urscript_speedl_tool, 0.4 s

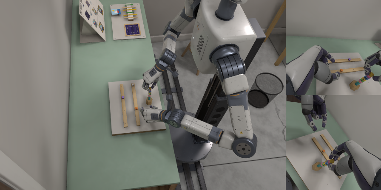R 86 1201 851, -1 100 1, -85 0 -52, 12, tips 15 34 124, 24 60 125, 6 62 125, -10 43 56, -22 42 51. L 63 1196 712, -17 67 72, 97 0 23, 20, tips 15 -22 124, 15 -71 126, 6 -43 74, -10 -41 66, -21 -39 59. Base. Camera 1388, 3 83 55, 100 -3 0

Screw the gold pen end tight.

speedl(in_tool([0.001, -0.002, 0.000, 0.01, 0.01, -1.98]), a=5) # right
rq_move(217) # right
set_thumb([0.000, -0.003, 0.000]) # right
set_index([0.000, 0.006, 0.000]) # right
set_middle([0.000, 0.000, 0.000]) # right
set_ring([0.000, -0.006, 0.016]) # right
set_little([-0.001, -0.002, 0.010]) # right
speedl(in_tool([0.000, 0.000, 0.000, 0.00, 0.00, 0.00]), a=5) # left
rq_move(202) # left
set_thumb([0.000, 0.000, 0.000]) # left
set_index([0.000, 0.000, 0.000]) # left
set_middle([0.000, 0.000, 0.000]) # left
set_ring([0.000, 0.000, 0.000]) # left
set_little([0.000, 0.000, 0.000]) # left
set_base([0.000, 0.000, 0.000])
